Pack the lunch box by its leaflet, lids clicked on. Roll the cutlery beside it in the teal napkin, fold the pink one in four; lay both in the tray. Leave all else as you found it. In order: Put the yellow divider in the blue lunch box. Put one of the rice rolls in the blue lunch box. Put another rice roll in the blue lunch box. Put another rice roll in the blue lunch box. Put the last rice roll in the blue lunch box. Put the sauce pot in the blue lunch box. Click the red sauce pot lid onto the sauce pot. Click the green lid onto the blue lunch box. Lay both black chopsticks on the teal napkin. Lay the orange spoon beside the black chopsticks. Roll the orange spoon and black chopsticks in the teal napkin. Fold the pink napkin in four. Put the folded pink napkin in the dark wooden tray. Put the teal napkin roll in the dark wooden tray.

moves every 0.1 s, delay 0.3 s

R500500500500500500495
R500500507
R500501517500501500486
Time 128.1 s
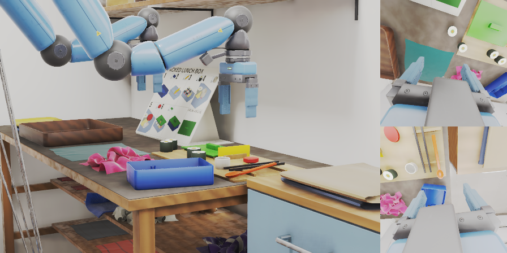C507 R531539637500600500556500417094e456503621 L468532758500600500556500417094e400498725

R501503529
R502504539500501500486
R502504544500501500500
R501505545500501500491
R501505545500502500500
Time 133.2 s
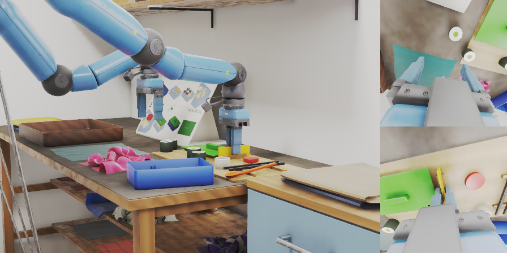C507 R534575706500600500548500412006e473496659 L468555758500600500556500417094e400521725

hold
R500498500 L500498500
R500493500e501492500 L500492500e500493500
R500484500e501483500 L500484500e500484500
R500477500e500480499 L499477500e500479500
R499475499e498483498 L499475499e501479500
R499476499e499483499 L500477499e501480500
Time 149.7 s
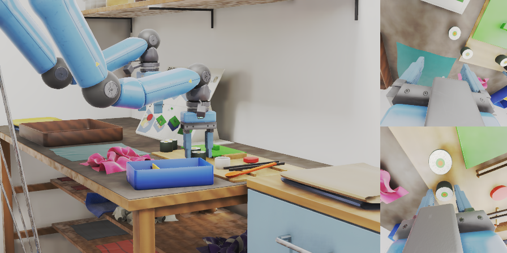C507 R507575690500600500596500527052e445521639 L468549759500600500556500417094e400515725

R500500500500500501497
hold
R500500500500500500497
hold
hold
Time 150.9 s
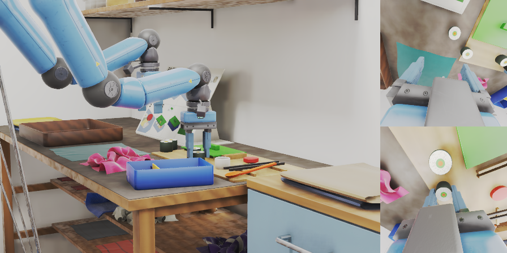C507 R507575690500600500596500527038e445521639 L468549758500600500556500417094e400515725

hold
R500500500500500500497
R500500500500500500496
R500499500500500500509
hold
R500499500500500500497
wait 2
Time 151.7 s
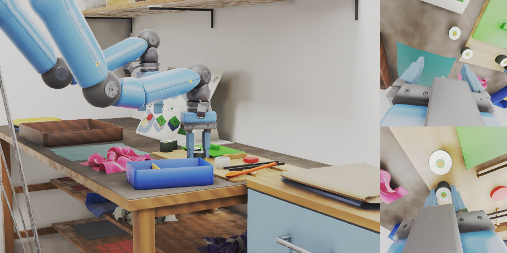C507 R507575690500600500596500527035e446521639 L468549759500600500556500417094e400515725

R500500500500500500496
R500500500500500500509
hold
R500500500500500500497
R500500499500500500496
R500500499500500500509
hold
R500495500500500500509
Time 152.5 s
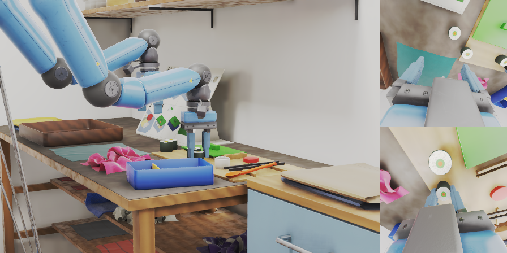C507 R507575690500600500596500527033e446521639 L468549759500600500556500417094e400515725

R500488500500500500509
R500479500
R499472498
R499474487
R499483470500500499500
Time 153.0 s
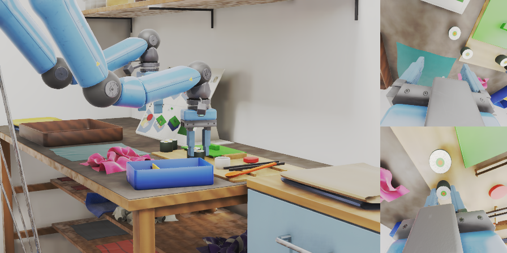C507 R507573690500600500596500527034e446521639 L468549759500600500556500417094e400515725

R499492458500500498500
R498498453
R498500453500500499500
R499500454500500498500
R499500454
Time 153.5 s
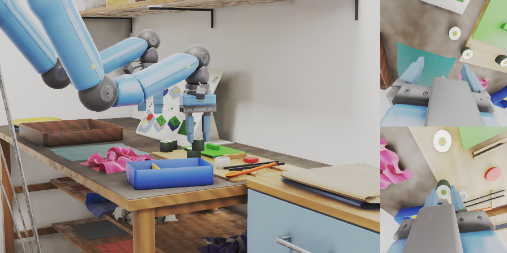C507 R507562678502600501596498527034e443524633 L468549759500600500556500417094e400515725

R498500453500500499500
R498500453500500498500
R499500453
R499503457
R498509465499500502500
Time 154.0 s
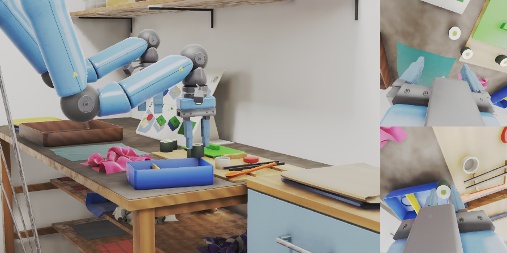C507 R506562652504600501596496527034e434529621 L468549759500600500556500417094e400515725

R498513477499500503500
R498513490498500504500
R499509498
R500504500500500501500
R499501500
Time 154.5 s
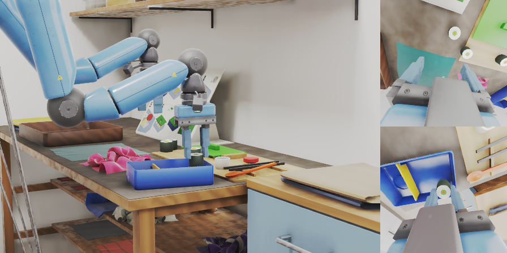C507 R505565632503600501596497527034e429531615 L468549758500600500556500417094e400515725

hold
hold
R500502500
R500505500
R500509500
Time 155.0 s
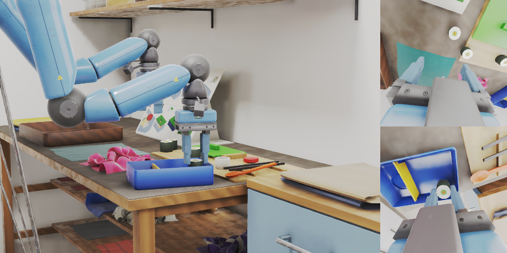C507 R504568631500600500596500527034e429531615 L468549758500600500556500417094e400515725

R500511500
R500511500
R500510500
R500508500
R500506500
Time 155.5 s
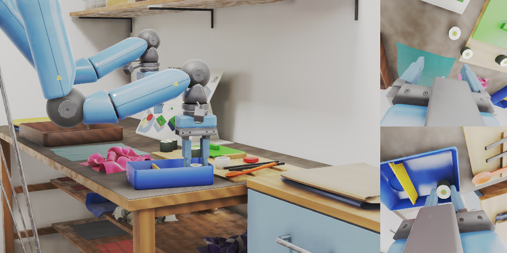C507 R504572631500600500596500527034e428531615 L468549759500600500556500417094e400515725

R500505500500500500509
hold
hold
hold
hold
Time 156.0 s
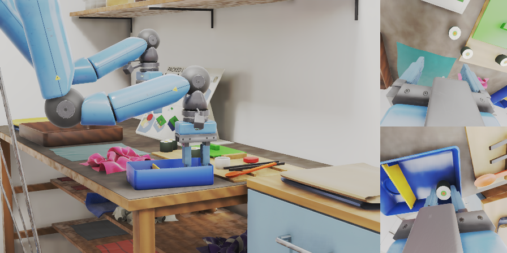C507 R505575631500600500596500527034e428531615 L468549759500600500556500417094e400515725

hold
hold
R499501500500500500511
hold
R500500500
hold
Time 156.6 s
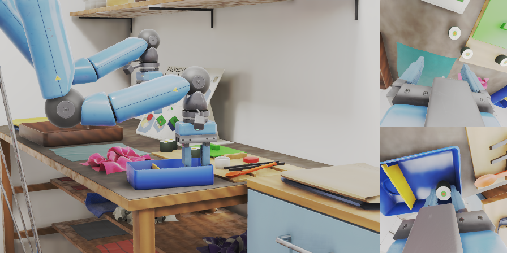C507 R505576631500600500596500527041e428531615 L468549758500600500556500417094e400515725

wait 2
R500492500
R500484501
R500477504
R499474510500500500504
R498481524
R498490536500500501505
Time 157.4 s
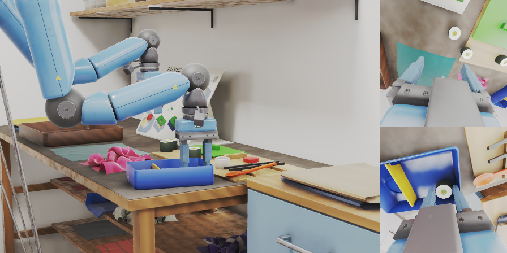C507 R504573631500600500596500527046e428531615 L468549758500600500556500417094e400515725

R499496542
R499500543
R499501543500500500500
R499500543
R500500543
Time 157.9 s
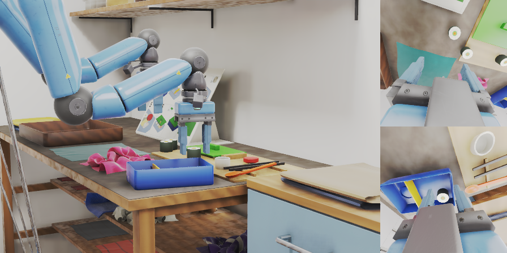C507 R504564646500600500596500527051e433530619 L468549758500600500556500417094e400515725

R500501543500500500503
R499501543
R499500543501500500500
R500500542
R500500542
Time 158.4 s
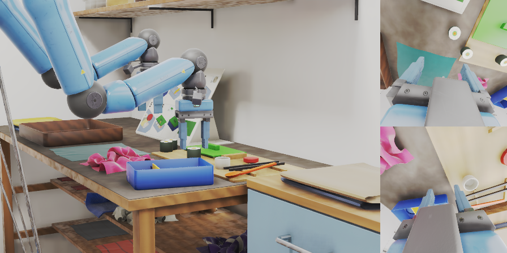C507 R504565670500600499596501527051e439526629 L468549758500600500556500417094e400515725

R500500543
R500501542
R499506536
R499512527500500500497
R500516515
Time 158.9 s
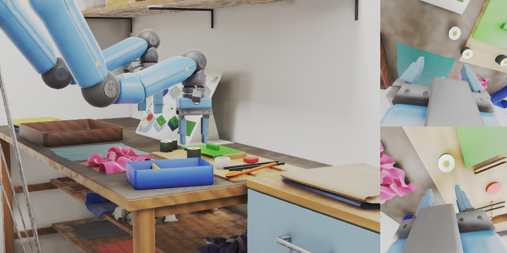C507 R504565694500600500596501527054e445520641 L468549758500600500556500417094e400515725

R500517505
R500515500501500499496
R500510500
R500505500
hold
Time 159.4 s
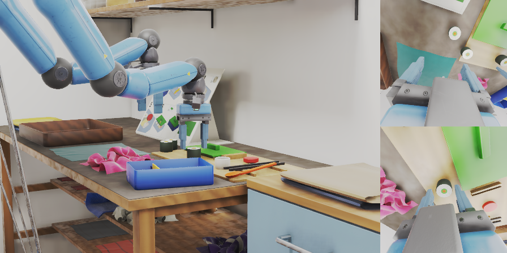C507 R504572706499600499596501527051e449516649 L468549759500600500556500417094e400515725

hold
hold
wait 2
R499500499500500500497
hold
hold
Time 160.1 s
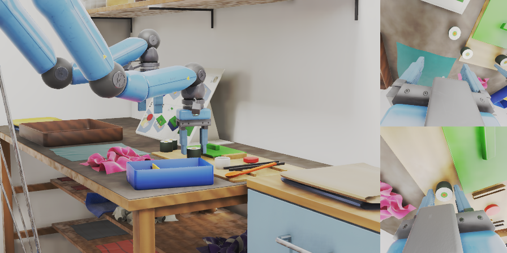C507 R504575706500600500596500527050e448516649 L468549758500600500556500417094e400515725

R500499500500500500496
hold
R500499500500500500497
hold
R500500500500500500497
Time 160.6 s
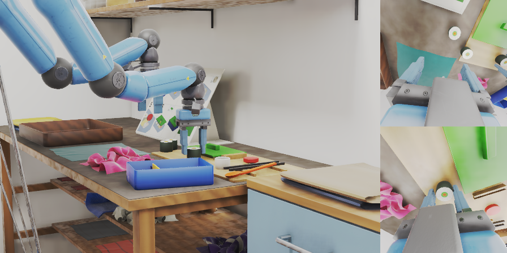C507 R504575706500600500596500527045e448516649 L468549759500600500556500417094e400515725

hold
hold
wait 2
R500494500
R500487500500500500497
R500479500500500500496
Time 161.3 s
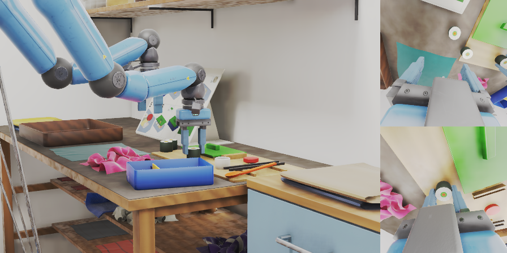C507 R504575706500600500596500527039e448516649 L468549758500600500556500417094e400515725

R499475498500500500509
R499477488
R499482476500500500497
R499490465
R499497458500500499500
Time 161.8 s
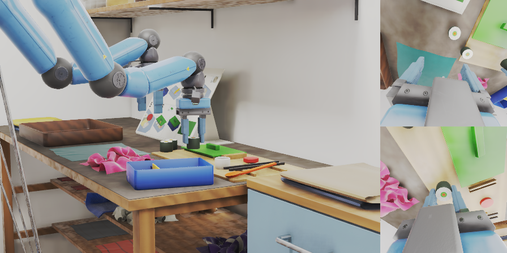C507 R504566705500600500596500527038e448516649 L468549759500600500556500417094e400515725

R498500455
R498500455500500499497
R498500461
R499500479500500500497
hold
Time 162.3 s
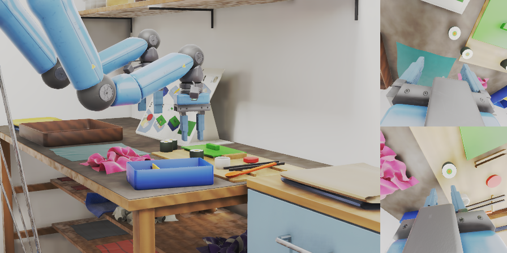C507 R503562684502600501596498527032e443523637 L468549758500600500556500417094e400515725

R501500501499500500497
R500500501
R500500500500500500497
hold
R499499500500500500497
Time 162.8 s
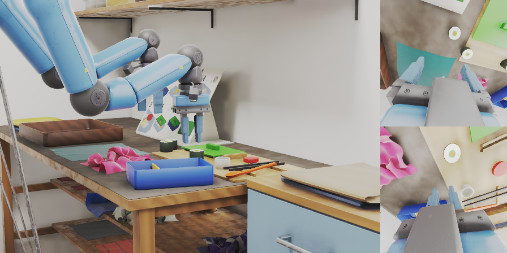C507 R502562677502600501596498527026e439526631 L468549759500600500556500417094e400515725

hold
R500500500500500500497
R500500500
R500500500500500500497
hold
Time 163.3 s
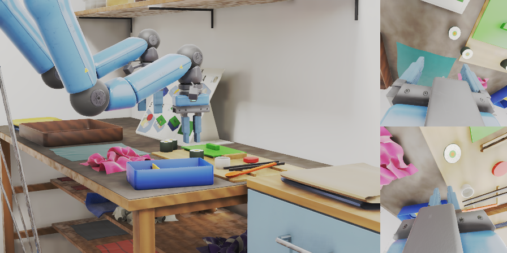C507 R502562677502600501596498527017e439526631 L468549758500600500556500417094e400515725

R500499500500500500497
hold
R499500500500500500497
R499500500
R500499500500500500497
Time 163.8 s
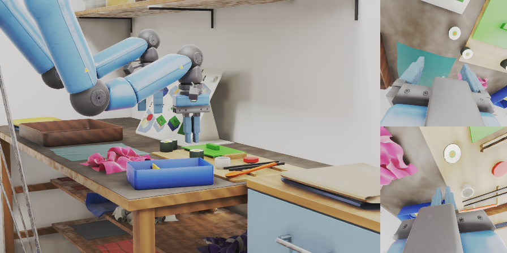C507 R502562677502600501596498527011e439526631 L468549758500600500556500417094e400515725

hold
R500500500500500500525
R500501503
R501502508500500500535
R502502515
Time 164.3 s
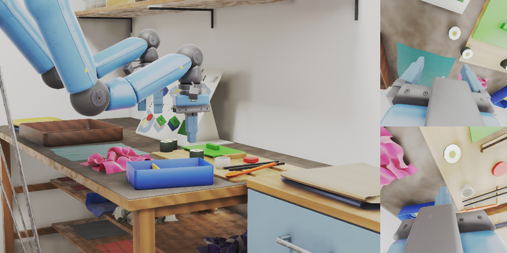C507 R502562677502600501596498527000e439526631 L468549758500600500556500417094e400515725

R503503520500500501525
R503504522
R503504523500500500510
R503504523500500500500
R504505522500500501500
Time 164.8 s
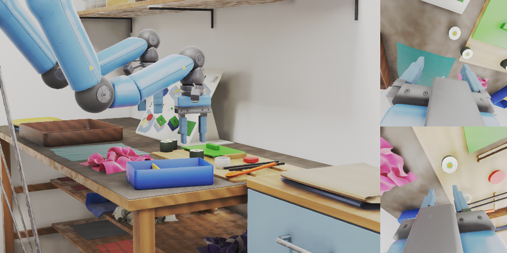C507 R503563684501600500596499527044e442524635 L468549758500600500556500417094e400515725

R503508519
R502513514
R501516508500500500500
R500517503500500500497
R500515500
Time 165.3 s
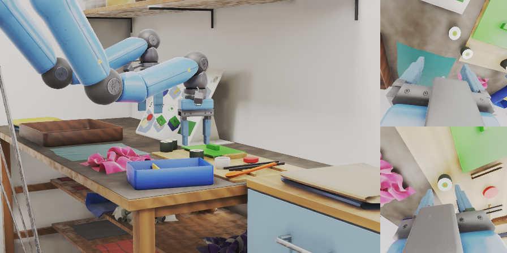C507 R505568696500600500596500527054e447519643 L468549759500600500556500417094e400515725

R500512499
R499507499
R499502500500500500496
hold
hold
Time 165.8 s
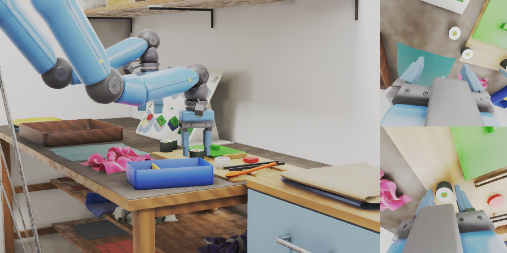C507 R506576697500600500596500527051e447519643 L468549758500600500556500417094e400515725

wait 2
R500500500500500500497
R500500500500500500496
hold
R500499500500500500497
hold
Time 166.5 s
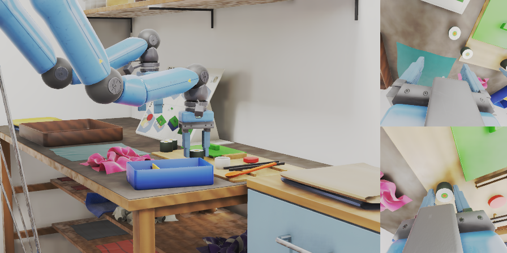C507 R505576697500600500596500527046e447519643 L468549758500600500556500417094e400515725

R500500500500500500497
hold
R500500500500500500497
hold
hold
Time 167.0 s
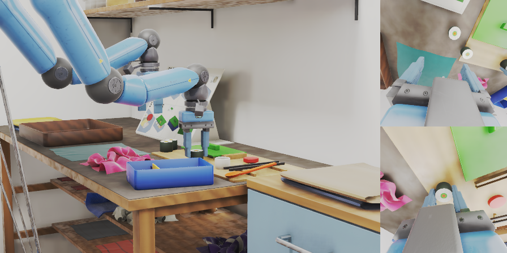C507 R506576697500600500596500527040e447519643 L468549758500600500556500417094e400515725

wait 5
R500500499500500500497
R500500499500500500496
R499500500500500500509
hold
R500500500
R500500500500500500497
hold
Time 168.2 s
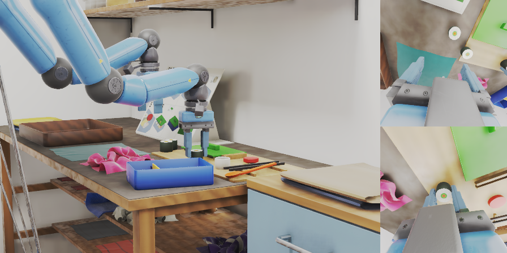C507 R505576697500600500596500527037e447519643 L468549758500600500556500417094e400515725

hold
R500500500500500500509
hold
R500500500500500500497
R500500500500500500496
R500499500500500500509
hold
R500500500500500500497
R500500500500500500496
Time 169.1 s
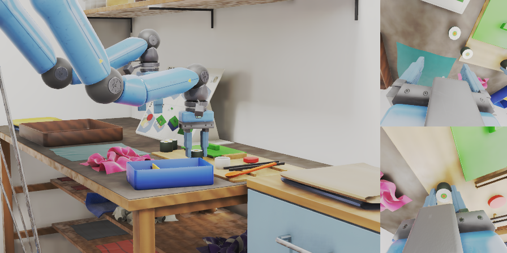C507 R506576697500600500596500527036e447519643 L468549758500600500556500417094e400515725

R500498499500500500509
R500492499500500500509
R499486500
R500479500
R500475497500500500497
